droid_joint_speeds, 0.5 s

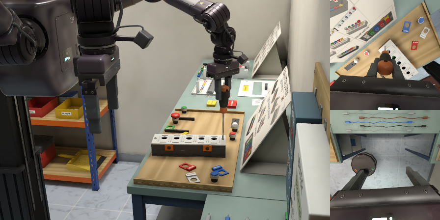R joints 3 138 -7 102 -74 46 104, 380 -483 428, 0 0 -100, 0 -100 0, 110. L joints 111 24 -128 73 -67 26 -89, 592 206 231, 0 1 -100, -73 -68 -1, 31. Torso joints 858. Base. Camera 612 -1199 711, -15 92 -35, 99 14 -4

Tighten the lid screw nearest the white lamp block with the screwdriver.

[0.00, 0.00, 0.00, 0.00, 0.00, 0.00, 0.00, 0.00, 0.06, -0.03, -0.12, 0.02, 0.11, 0.07, -2.11, 0.80, 0.000, 0.000, 0.000, 0.000]
